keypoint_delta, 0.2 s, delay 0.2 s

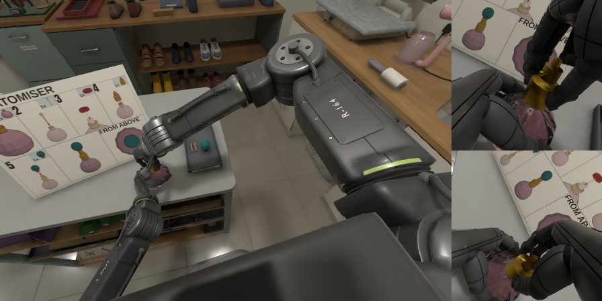R -226 481 280, 2 100 -1, -91 2 42, 21, tips 11 21 104, 21 56 105, 4 55 105, -8 34 51, -18 33 46. L -226 532 287, 34 47 82, 92 0 -38, 66, tips 12 2 104, 18 -75 106, 3 -80 105, -10 -79 102, -24 -75 92. Base. Camera 569, 0 82 57, 100 0 0

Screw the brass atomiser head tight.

R500499500468500495525499509t505522493i497487496m500489496r500500498l500500498 L524500494440500536458500490t501475500i500513500m500507499r501506501l499501501 B500500500
